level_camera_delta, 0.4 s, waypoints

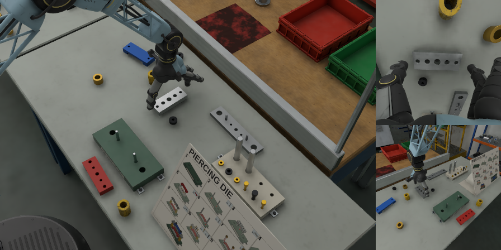R -62 1212 1043, 1 100 1, 77 -1 63, 148, tips 0 -87 176, 30 125 157, 0 84 178, -30 125 157. Base. Camera 2118, 0 80 59, 100 0 0

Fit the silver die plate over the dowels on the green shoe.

R499509500500499500499t500501500i500500500m500500500r500500500
